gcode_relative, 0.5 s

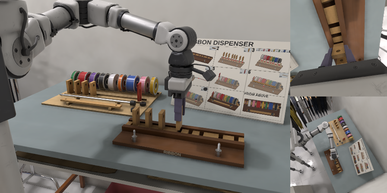R 589 -268 83, 1 0 -100, -99 -14 -1, 36. Base. Camera -62 -500 383, 83 45 -33, 47 -88 -2

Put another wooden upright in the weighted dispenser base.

G91 G1 X0.7 Y-1.5 Z-7.0 A0.5 B0.0 C-0.5 S29.6
